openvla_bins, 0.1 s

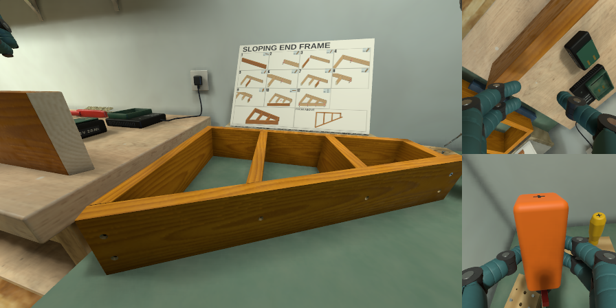R 632 -167 300, 87 44 23, -9 61 -79, 35, tips 0 -24 143, 12 28 147, -12 28 147. L -353 -171 232, -1 70 71, -49 -62 61, 44, tips 0 31 145, 12 -30 147, -12 -30 147. Base. Head 0 25. Camera 233, 0 -91 -42

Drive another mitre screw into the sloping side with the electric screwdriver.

123 134 120 135 135 146 41 128 128 128 128 128 128 128 128 128 128 128 128 128 128 128 88 128 128 128 128 128 128 128 128 128 128 128 128 128 128
